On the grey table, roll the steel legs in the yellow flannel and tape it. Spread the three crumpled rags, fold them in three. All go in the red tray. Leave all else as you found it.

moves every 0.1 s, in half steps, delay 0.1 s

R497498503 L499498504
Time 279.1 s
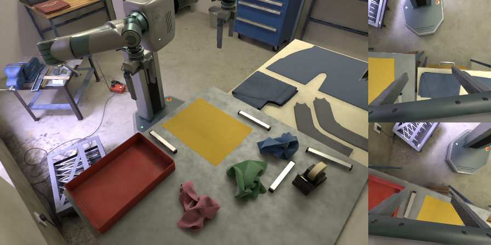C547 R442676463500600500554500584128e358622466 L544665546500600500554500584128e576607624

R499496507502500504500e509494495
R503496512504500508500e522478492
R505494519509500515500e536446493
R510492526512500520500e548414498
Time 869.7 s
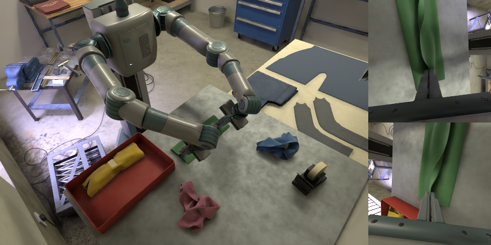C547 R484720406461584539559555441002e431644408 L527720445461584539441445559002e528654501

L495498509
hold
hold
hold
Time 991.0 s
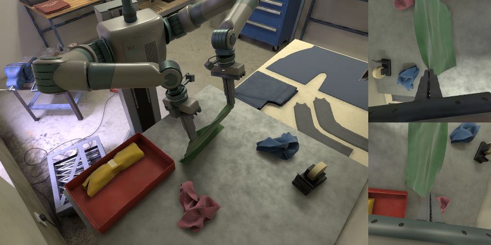C547 R498671386525596485571472435002e396601394 L538670430517596478429527565003e563588520

R530412463492504491500 L536414455489506494500
R531418461492504491500 L536418455489504494500
R533424459492504491500 L538424456488504493500
R533432459492504491500e526484516 L538432456489504491500
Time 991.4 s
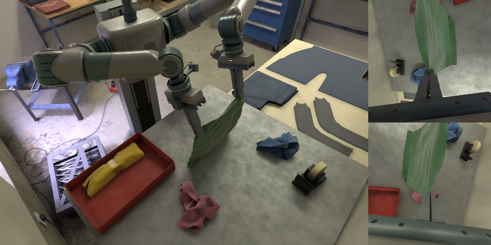C547 R504655378530593480568465435002e398595397 L545655421519594471432534565003e561585521

R533440462492502491500e527486514 L539438457489504491500
R532450464493502492500e527492511 L537450460491504495500
R529460467495502493500e529498508 L533460462491504495500
R528474468497502495500e531504507 L529474467493504497500
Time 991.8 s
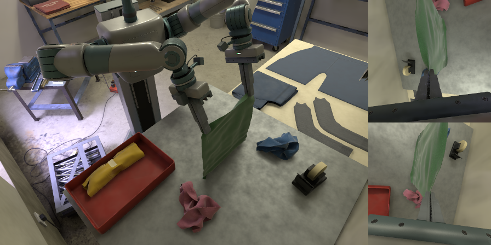C547 R508647372533592477566460436002e401593399 L551647414521592466434539565003e560584520

R525486472497502495500 L525486472494502498500
R524496476 L524496476496502499500
R522504479497500497500 L523504478496500499500
R522510479497500497500 L521510481496502499500
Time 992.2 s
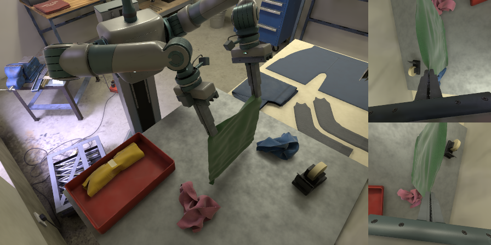C547 R513645367535591475564458436002e405594400 L556645409521591463435541564003e560585518

R521516481497500497500 L519514482494502498500
R517516485497500497500 L516516487
R513514490497500497500 L513514490496500499500
hold
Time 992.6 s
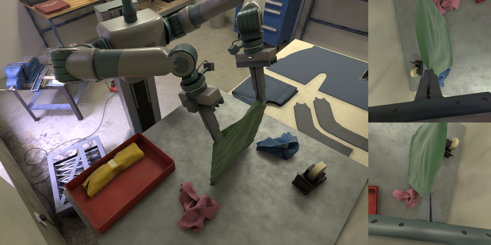C547 R517647364536590474564456436002e409596399 L559647406521589461436543564003e561588517

L501502498
hold
hold
hold
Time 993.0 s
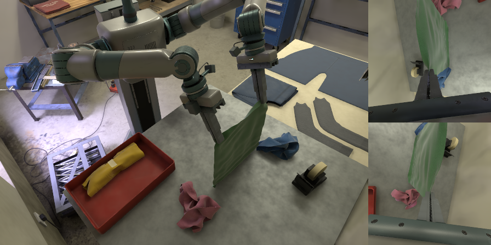C547 R517648363536589474563456437002e410597399 L560648405522589460436544563003e562589516

hold
hold
hold
hold
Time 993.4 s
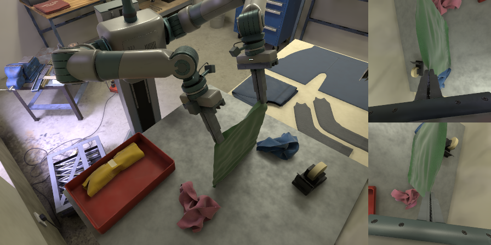C547 R517648363536589474563456437002e410597399 L560648405522589460436544563003e562589516

hold
hold
hold
R501496496 L500496497
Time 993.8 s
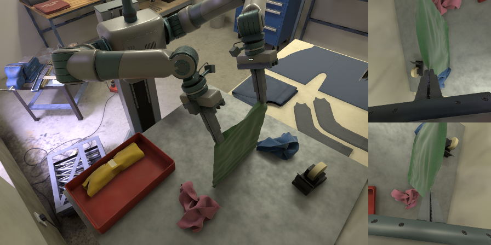C547 R517648363536589474563456437002e410597399 L560648405522589460436544563003e562589516

R503494490 L502494491
R505494481498500499500 L505492481498502499500
R506494477497500497500 L507492475497502497500
R506494477 L506494474495502496500
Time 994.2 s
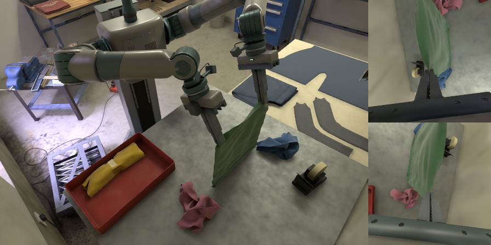C547 R518648361536589473563455437002e411597399 L561648403521589460437544564003e561589514

R505494481498500496500 L502496478
R500498487 L498498486496502499500
R495502493 L494502495e498502493
R489508504498500499500 L489506504496502502500
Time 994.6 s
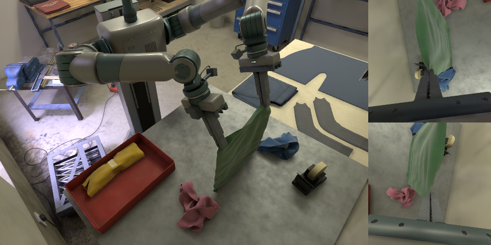C547 R519648358538588473563454437002e411598399 L561648399522588457438546563003e561590513

R484510510 L483510512
R479514519500500500500 L478514518497502503500
R474514523502500501500 L476516524499502504500
R474518526503500503500 L474518526
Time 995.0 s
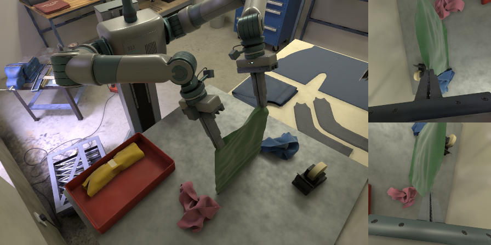C547 R516650360538588472563454437002e407598398 L558650402520587456438546563003e562590515

R473518527 L473518527501502506500
R472518529503500503500 L472518529501502506500
R471516530503500503500 L472516529501502506500
R471516530503500503500 L471518530501502506500
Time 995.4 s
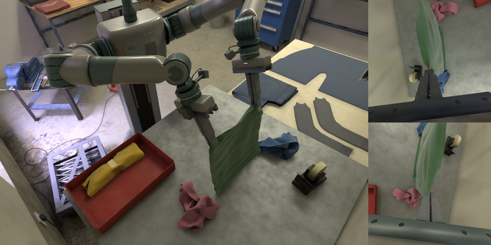C547 R513653364537589473563455437002e404598397 L554653405518588456437544564003e563590518

R469518529503500503500 L471518530501502506500
R468522531503500503500 L468522531501502506500
R467524532505500504500 L467524532501502506500
R465528534e478500495 L465528534501502506500e507504513
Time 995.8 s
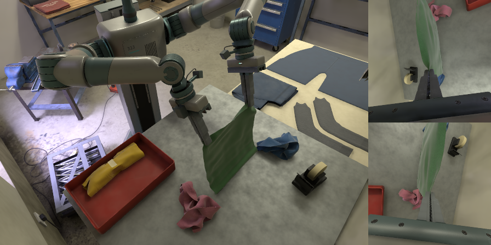C547 R508656368536590475564457436002e399598396 L550656410514589456436542564003e565591521

R463530537503500505500 L463530537501502506500
R460534537 L462534538501502506500
R459536539503500505500 L460536540501500506500
R460540540 L460540540503500505500
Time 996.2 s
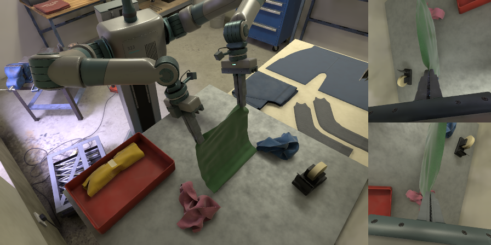C547 R501663375533591477565460435002e393598395 L543663417511589456435540565003e567592525

R459544539505500504500 L459542539503502505500
R459546539 L459546539503502505500
R457546540505500504500 L457548540501502506500
R459548541 L459548541502500504500
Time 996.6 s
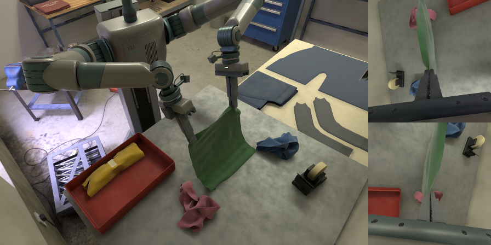C547 R496669381532592478565462434002e389599394 L538669422509590457435538566003e569593526

R459550541505500504500 L459550541502500504500e507512501
R460552540505500504500 L460550540503502505500e505512497
R460552537505500504500 L459552539
R462552538 L462552538503502505500
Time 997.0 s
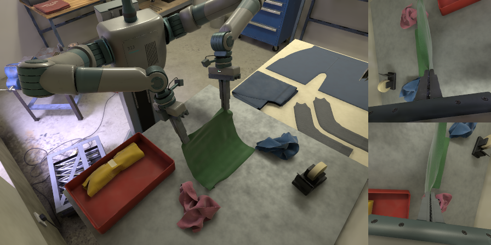C547 R489678387530593480566465434002e385602392 L531678429506591458434535567003e570595527

R463552537502500504500e488514493 L462552538502500504500
R463550537502500504500e489514494 L463552537502500504500
R464550535503500505500e491516492 L463552537502500504500
R464550535505500504500e491520492 L464550535503500505500
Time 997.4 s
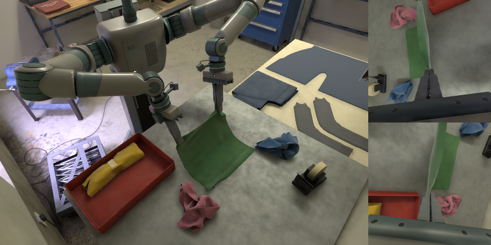C547 R482688394528594482567467433002e382605391 L524688436504591459434533567003e572598526

R465550534505500504500e493522492 L465550534
R465552534505500504500e492522491 L467550532503502505500
R467550532 L467550532
R468548533503500503500 L468548533502500504500
